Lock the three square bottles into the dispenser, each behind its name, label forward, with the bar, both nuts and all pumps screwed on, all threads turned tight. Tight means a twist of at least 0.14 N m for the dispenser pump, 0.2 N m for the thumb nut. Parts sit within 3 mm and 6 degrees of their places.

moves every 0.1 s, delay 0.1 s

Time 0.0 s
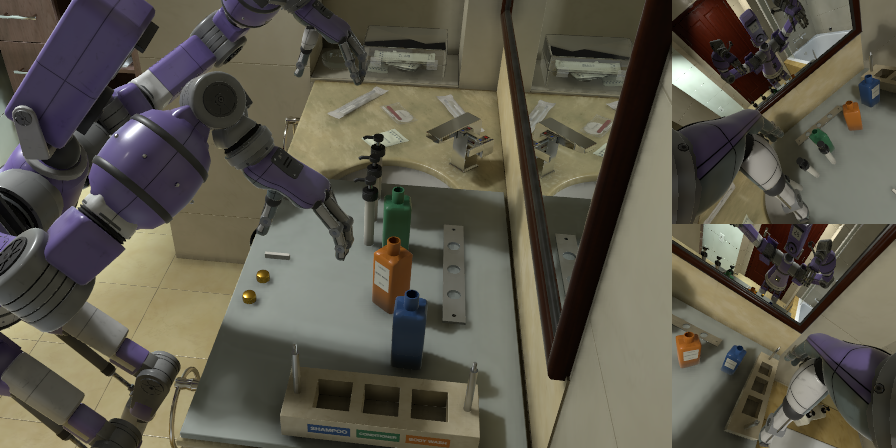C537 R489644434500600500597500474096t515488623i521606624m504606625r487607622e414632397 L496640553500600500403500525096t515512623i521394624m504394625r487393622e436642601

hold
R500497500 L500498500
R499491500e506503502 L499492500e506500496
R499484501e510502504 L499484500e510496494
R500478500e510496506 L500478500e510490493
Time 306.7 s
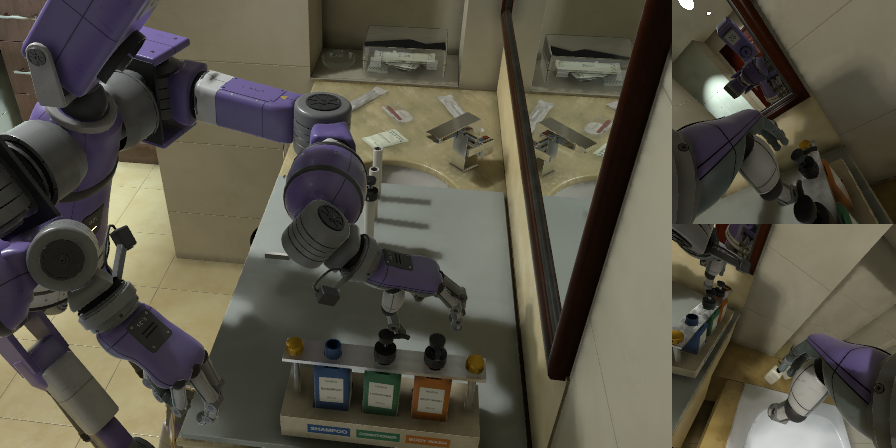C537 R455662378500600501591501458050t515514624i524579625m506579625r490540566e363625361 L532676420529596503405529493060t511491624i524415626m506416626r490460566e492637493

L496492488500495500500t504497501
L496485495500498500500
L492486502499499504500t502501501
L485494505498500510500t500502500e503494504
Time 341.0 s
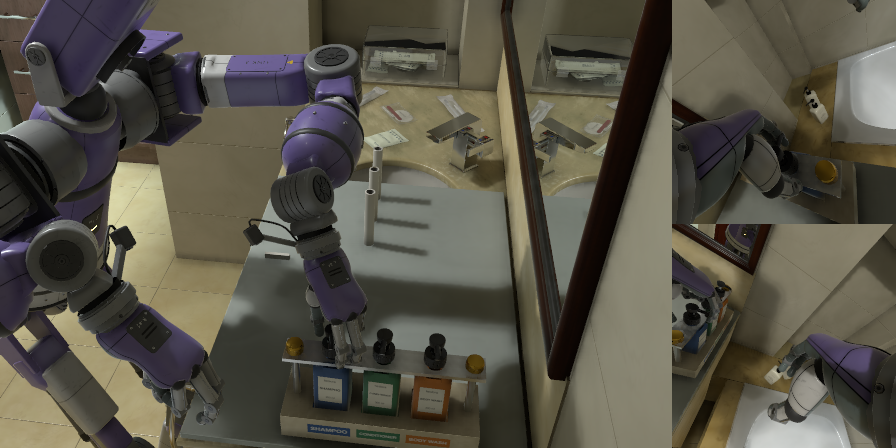C537 R455662378500600501591501458050t515514624i524579625m506579625r490540566e363625361 L498686423500600500447500585063t517491624i523413626m506413625r490460563e498626518

Lm500498500r500500503
hold
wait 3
L500495500
L500487500
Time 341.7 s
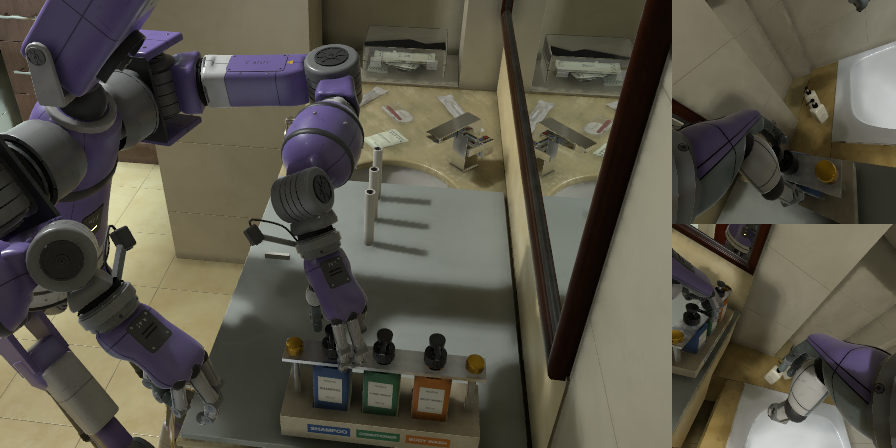C537 R455662378500600501591501458050t515514624i524579625m506579625r490540566e363625361 L498686423500600500447500585070t515496624i523411626m506411625r490460566e498626518

L500477500e499485503
L500468501e498480503
L500460501e496477502
L501455500e495475501
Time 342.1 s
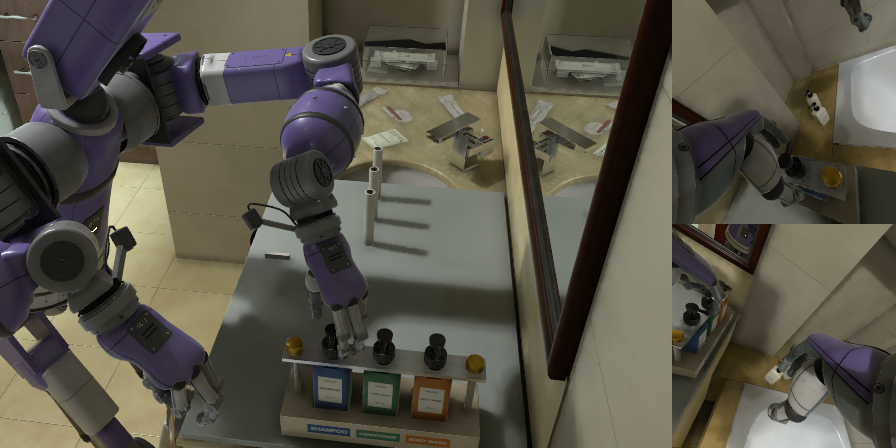C537 R455662378500600501591500458050t515514624i524579625m506579625r490540566e363625361 L498675423500600500447500585070t515496624i523411626m506411625r490460566e498618519

L501456499
L500461500
L501466500500499500500
L500476500
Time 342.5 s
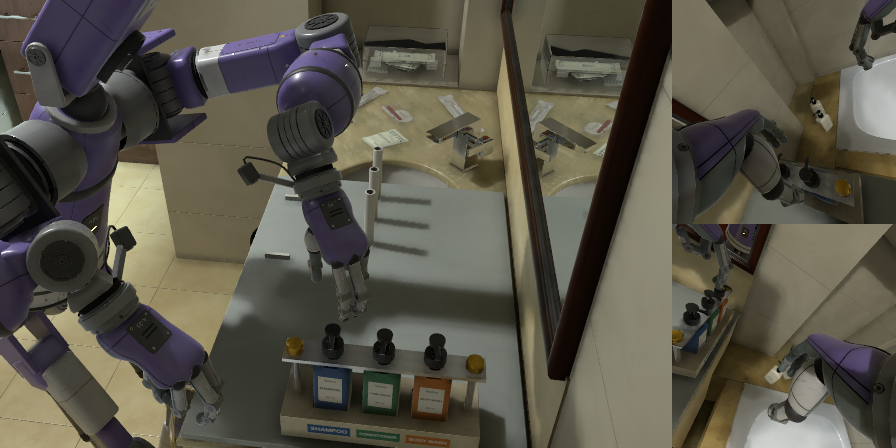C537 R455662378500600501591501458050t515514624i524579625m506579625r490540566e363625361 L499657423500600500447500585070t515496624i523411626m506411625r490460566e496610519

L500487499
L500495500
L500499500
hold
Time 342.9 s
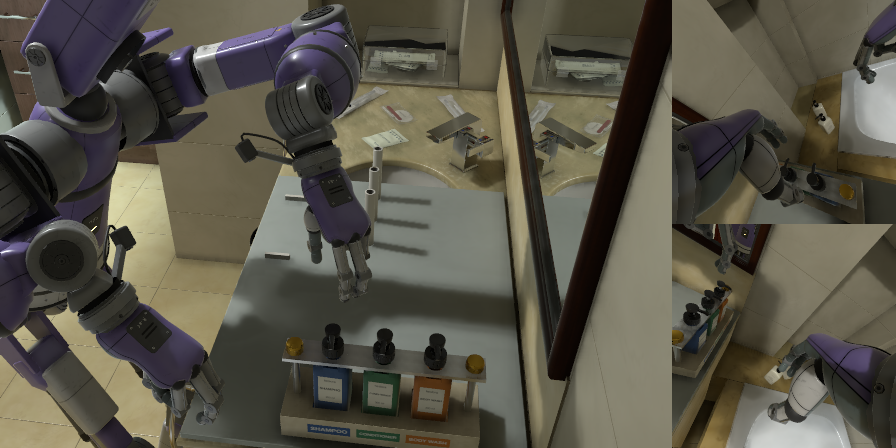C537 R455662378500600501591501458050t515514624i524579625m506579625r490540566e363625361 L499652423500600500447500585070t515496624i523411626m506411625r490460566e495609519

hold
hold
hold
hold
